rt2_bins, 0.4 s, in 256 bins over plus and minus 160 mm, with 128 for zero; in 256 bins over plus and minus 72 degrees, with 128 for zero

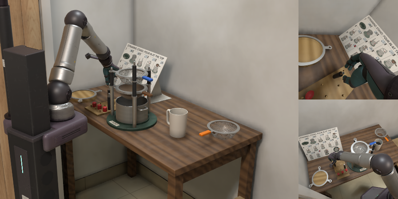R 632 212 136, 0 0 -100, 95 33 0, 24, tips 15 27 124, 24 66 125, 6 66 125, -10 40 66, -22 39 60. Base. Camera -1103 -1334 937, 75 55 -36, 59 -81 1

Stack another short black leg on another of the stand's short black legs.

0 128 128 128 128 128 128 194 128 128 128 128 128 128 128 128 128 128 128 128 128 128 128 128 128 128
